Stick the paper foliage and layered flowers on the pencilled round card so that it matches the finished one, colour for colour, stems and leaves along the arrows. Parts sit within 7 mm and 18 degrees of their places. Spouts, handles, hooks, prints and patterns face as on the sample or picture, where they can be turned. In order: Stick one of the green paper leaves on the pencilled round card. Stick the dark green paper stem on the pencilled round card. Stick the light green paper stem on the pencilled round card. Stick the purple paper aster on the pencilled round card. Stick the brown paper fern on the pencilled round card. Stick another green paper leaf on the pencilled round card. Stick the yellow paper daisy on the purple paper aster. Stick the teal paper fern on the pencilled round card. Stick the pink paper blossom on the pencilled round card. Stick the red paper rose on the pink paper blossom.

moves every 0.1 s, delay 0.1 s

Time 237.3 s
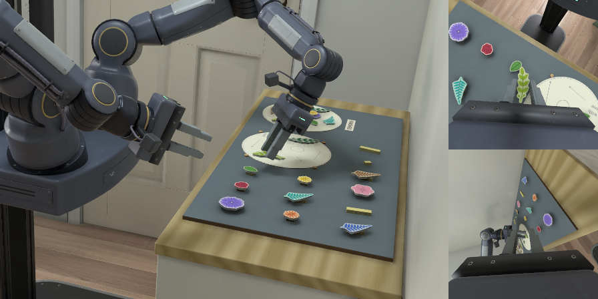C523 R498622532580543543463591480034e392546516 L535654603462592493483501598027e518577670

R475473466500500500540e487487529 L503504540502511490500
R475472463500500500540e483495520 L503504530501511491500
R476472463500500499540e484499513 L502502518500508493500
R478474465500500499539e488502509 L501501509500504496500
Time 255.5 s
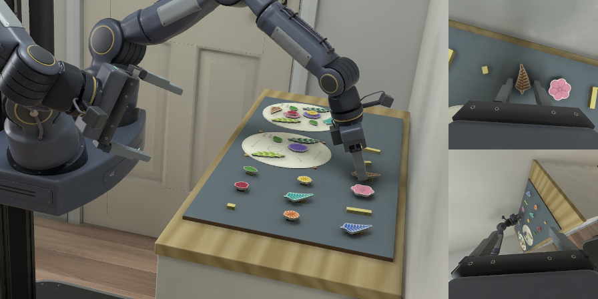C523 R483604507580542543463591480110e385542528 L589660595536593497491500400044e510569634

L499499501500500499488
hold
hold
hold
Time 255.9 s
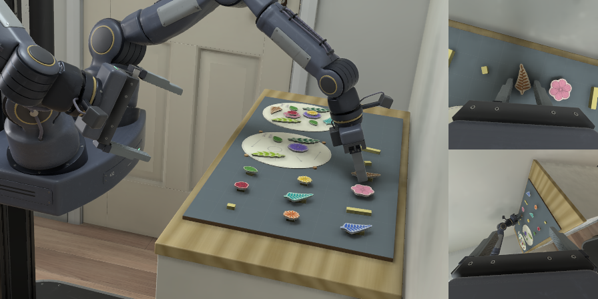C523 R483604507580542543463591480110e385542528 L589660595536593497491500400041e510568634

hold
hold
hold
L500500503
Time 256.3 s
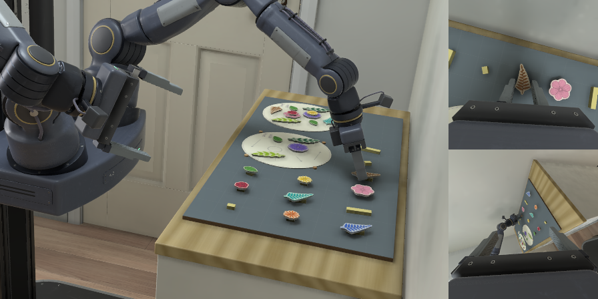C523 R483604507580542543463591480110e385542528 L589660595537593497491500400034e510568634

L500500505
L500499507
L500498509
L500495511
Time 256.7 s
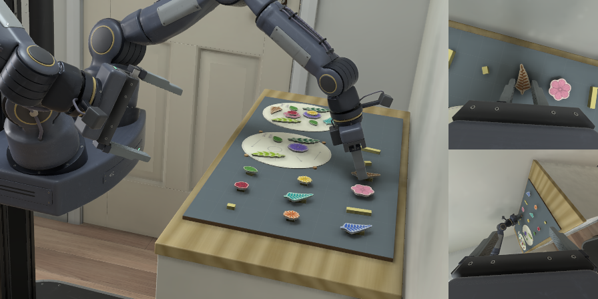C523 R483604507580542543463591480110e385542528 L589659595537593496491499400033e509567635

L500491512
L500491507
hold
hold
